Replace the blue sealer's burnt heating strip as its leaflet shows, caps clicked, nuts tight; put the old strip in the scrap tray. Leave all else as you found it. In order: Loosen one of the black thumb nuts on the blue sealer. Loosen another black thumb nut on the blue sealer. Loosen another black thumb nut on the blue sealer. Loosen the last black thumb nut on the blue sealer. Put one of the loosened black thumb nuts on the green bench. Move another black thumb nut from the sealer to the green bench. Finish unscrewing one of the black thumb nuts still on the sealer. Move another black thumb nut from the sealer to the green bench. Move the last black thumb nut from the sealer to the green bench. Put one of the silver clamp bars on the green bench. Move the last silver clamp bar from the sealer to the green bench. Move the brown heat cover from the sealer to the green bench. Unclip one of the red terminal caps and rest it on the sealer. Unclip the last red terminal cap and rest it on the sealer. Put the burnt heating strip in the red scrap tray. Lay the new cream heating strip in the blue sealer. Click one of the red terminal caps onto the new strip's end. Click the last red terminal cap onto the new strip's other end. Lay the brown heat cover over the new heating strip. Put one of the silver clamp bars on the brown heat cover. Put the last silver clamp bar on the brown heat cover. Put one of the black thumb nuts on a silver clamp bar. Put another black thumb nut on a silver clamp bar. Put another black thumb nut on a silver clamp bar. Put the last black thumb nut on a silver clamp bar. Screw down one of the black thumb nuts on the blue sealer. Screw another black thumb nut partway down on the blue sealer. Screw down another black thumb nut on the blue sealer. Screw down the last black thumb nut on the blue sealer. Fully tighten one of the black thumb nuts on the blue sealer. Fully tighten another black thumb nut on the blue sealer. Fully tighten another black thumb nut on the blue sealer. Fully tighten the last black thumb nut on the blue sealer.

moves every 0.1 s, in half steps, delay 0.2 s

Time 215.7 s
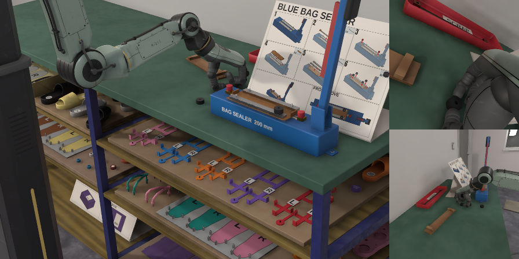C528 R521703700505600502596495527010t522535628i524575631m508553589r487548580e427651629

R500494500m500500496r500500496
R500486500t501508498i502491497m500500496r500500497
R500476500m500500496r500500497
R500454500m500500496r500500497
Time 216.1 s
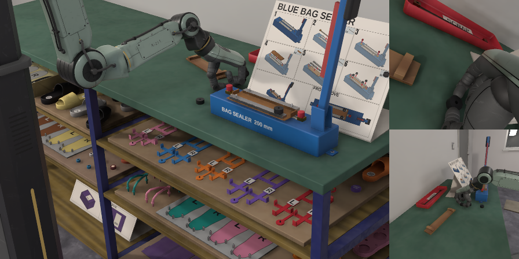C528 R521703700505600501596495527008t522536628i524574630m508553585r487549576e427651629

R500432500m500500496r500501497
R503414497
R509404486m500500497r500501497
R520410462
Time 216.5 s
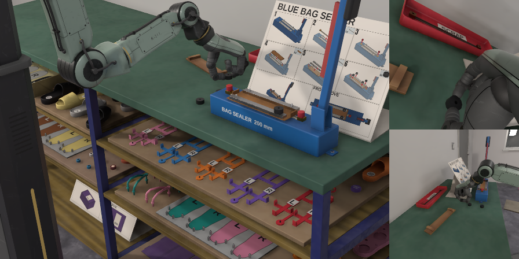C528 R521695700505600502596495527008t522536628i525573631m508553580r487549572e427651629

R532428438499502502500m500501498r500501498
R542446420
R548462413m500501499r500502499
R549476408
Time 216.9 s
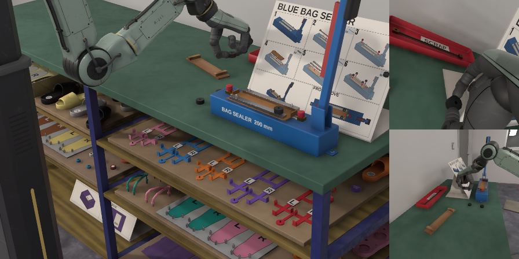C528 R524676694505600502596495527008t522536629i525573631m508553577r487550569e431651630

R550486407498502499500
R550494407
R549500405500502500500
R549504405
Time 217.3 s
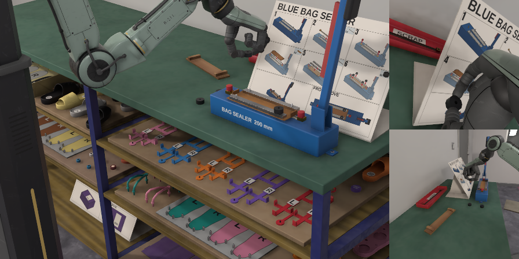C528 R534668674504600502596495526008t522536629i525573631m508554576r487552568e434650627

R550510407498502499500
R549516408
R548524410498502499500
R546534411
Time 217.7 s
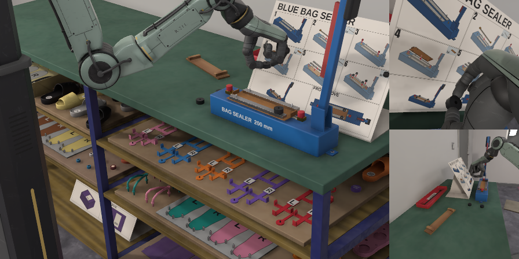C528 R547669650504600502597495525008t522536629i525573631m508554576r487552568e439650624

R541544418498502499500
R530548442
R518546468498502499500
R506530489
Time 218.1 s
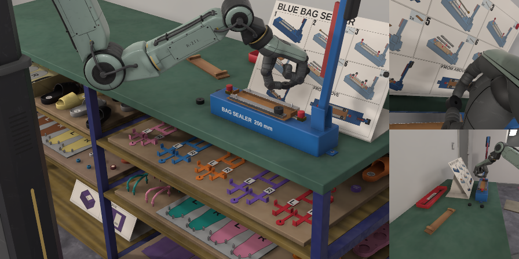C528 R555675632504600502597495524008t522536629i525573631m508554576r487552568e444648619

hold
hold
R500500500
hold
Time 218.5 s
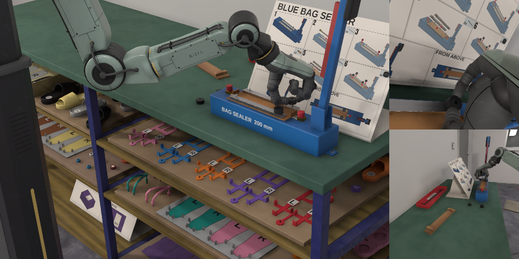C528 R559683626505600501597495523008t522536629i525573631m508554576r487552568e445648618

hold
hold
R500502500
R500504500
R500506500
